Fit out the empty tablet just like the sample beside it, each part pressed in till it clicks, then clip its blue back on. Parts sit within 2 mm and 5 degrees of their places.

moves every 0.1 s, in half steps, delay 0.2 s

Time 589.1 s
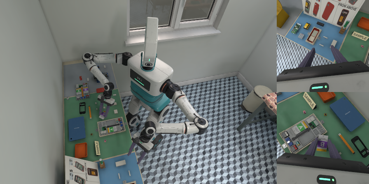C551 R444815438481589458409500542043e412736524 L508789343467587462424500565070e605732374

R519500486500436500500
R518500487498436501500
R519500489498436501500
R519500489500436500500
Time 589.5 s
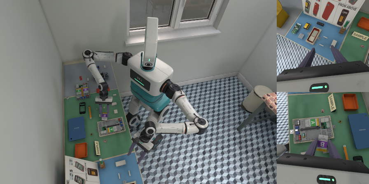C551 R448815435503589454400500495043e412734529 L508789343467587462424500565070e605732374

R519498489500436500500
R519500489500438500500
R518500491498438501500
R518500491498436501500
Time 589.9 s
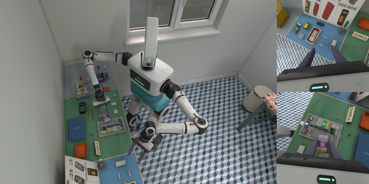C551 R452815432524589460414500449043e412734527 L508789343467587462424500565070e605732374

R518500491500436500500
R516500491500436500500
R516500491498436501500
R514502492498436501500e517506433
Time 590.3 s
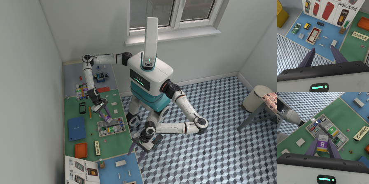C551 R456815430538588473442500418043e413738518 L508789343467587462424500565070e605732374

R514504492500438503500
R512506493500440503500
R509510496500448500500
R506510498500458500500
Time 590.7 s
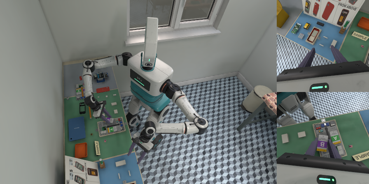C551 R460815428546589497494500400043e417741503 L508789343467587462424500565070e605732374

R503508498498474501500
R502506499498490501500
hold
R500500500500500500500
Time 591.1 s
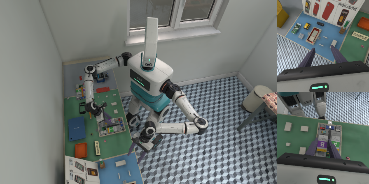C551 R462817427545589512525500403043e422743493 L508789343467587462424500565070e605732374

hold
R500500500
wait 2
R503504500
R508510501
R508512501500498500500
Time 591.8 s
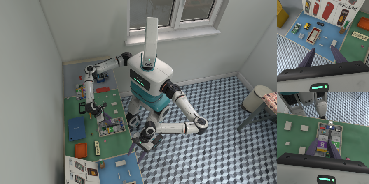C551 R462817427545589512526500404043e422743493 L508789343467587462424500565070e605732374

R507510502
R506508501
R503508500
R500508500
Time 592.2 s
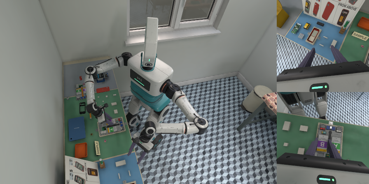C551 R463820428545589512527500404043e422745492 L508789343467587462424500565070e605732374

R500506500500500500506
hold
hold
R500500500
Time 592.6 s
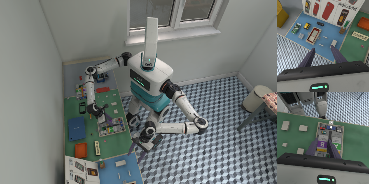C551 R463821428545589512527500404043e422745492 L508789343467587462424500565070e605732374

hold
hold
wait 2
R500490500
R500482500500500500461
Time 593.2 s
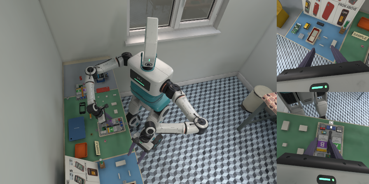C551 R463821428545589512527500404049e422745492 L508789343467587462424500565070e605732374

hold
hold
R500500500
hold
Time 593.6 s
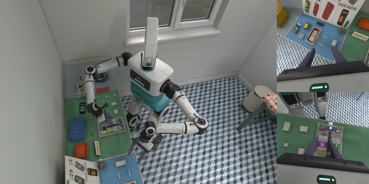C551 R464819428545589512527500404041e422744493 L508789343467587462424500565070e605732374

hold
hold
R500508500
R501514502
R501516502
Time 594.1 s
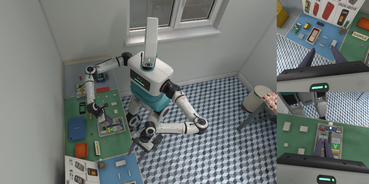C551 R464819428545589512527500404010e422744493 L508789343467587462424500565070e605732374

R500514500
R500516500
R500522500
R500524500
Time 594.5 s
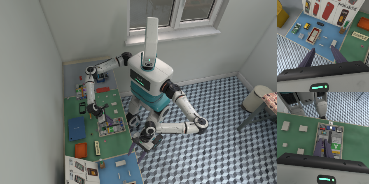C551 R464821428545589512527499404010e422745492 L508789343467586462424500565070e605732374

R500528500
hold
hold
R501510502
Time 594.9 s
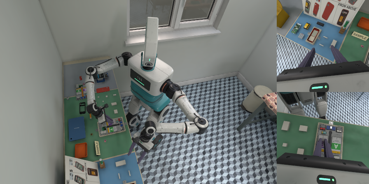C551 R464821428545588513527500404010e423746492 L508789343467586462424500565070e605732374

R501494502500500500524
R501486502500502500500
R498480501498504501500
R488476507498514501500
R472476513500528500500
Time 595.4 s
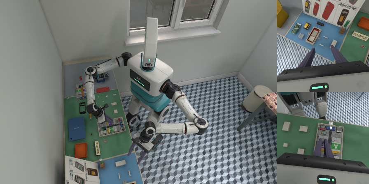C551 R464820428545588513527500404010e422745492 L508789343467587462424500565070e605732374

R453484524500544497500e467480574
R439494532500556497500e466484595
R430498539500560497500
R424500541500560500500
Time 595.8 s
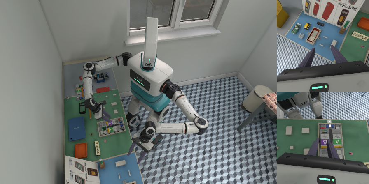C551 R459815430546589505511500401034e417741503 L508789343467587462424499565070e605732374

R420500544500562500500
R420500544499562498500
R420500544500562497500
R420500544502562499500
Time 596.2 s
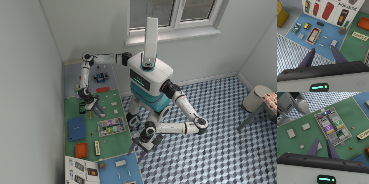C551 R441815440543588481459500409034e412740527 L508789343467587462424499565070e605732374

R420500544500560500500
R419500545499560498500e518494579
R417500546499562498500e523494572
R417500546500562500500e525498564
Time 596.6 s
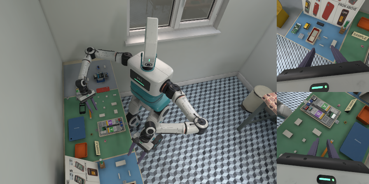C551 R423815450530588462422500438034e414740548 L508789343467587462424499565070e605732374

R419502545500562500500e524502557
R417500546500562500500e524500547
R417500549500562500500e521500542
R418500548498562501500e519502536
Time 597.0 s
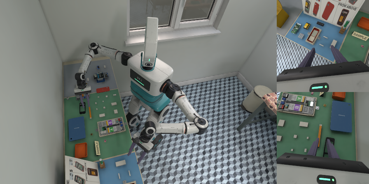C551 R405815460510587452402500481034e419739563 L508789343467587462424500565070e605732374

R418502548500562500500e515500527
R417500549500562500500
R418500551498564501500
R419502552498564501500
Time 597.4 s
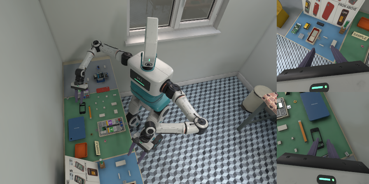C551 R386815471486587452404500528034e423739571 L508789343467587462424500565070e605732374

R421504551500562500500
R426508547500560500500
R438514538501554502500
R457516529501542502500
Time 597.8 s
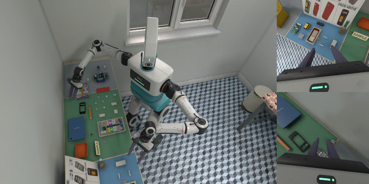C551 R368815482465586463428501569034e424740572 L508789343467587462424500565070e605732374

R476512515500526500500
R492508506500512500500
R498504501
hold
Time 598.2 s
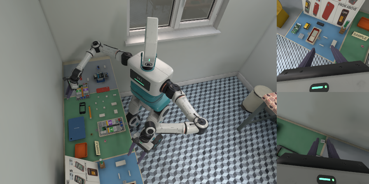C551 R358818489455586476454500589034e422740569 L508789343467587462424500565070e605732374

hold
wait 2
R496508498
R490516497
R489518496500498500500
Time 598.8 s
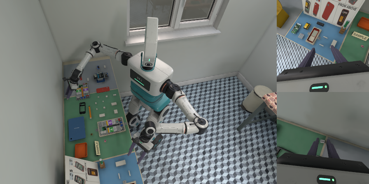C551 R358819489455586477455500589034e422740568 L508789343467587462424500565070e605732374

R491516494
R493516498
R497516500e495498494
R500512500e498496497
